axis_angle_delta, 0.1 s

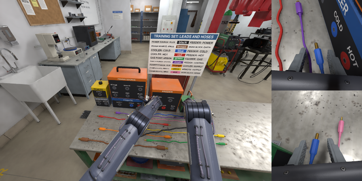R 649 -466 37, 18 -68 -71, -96 -26 0, 44. L 652 62 36, 20 68 -70, 96 -27 0, 44. Base. Camera 62 7 690, 80 8 -59, 10 -100 0

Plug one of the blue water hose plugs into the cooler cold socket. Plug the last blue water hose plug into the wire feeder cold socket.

right position: 0.0 0.0 -1.4; rotation: 0.41 -0.33 -0.85 0.2
left position: 0.0 0.0 -1.4; rotation: -0.01 0.48 0.88 0.2
base: 0.0 0.0 0.0
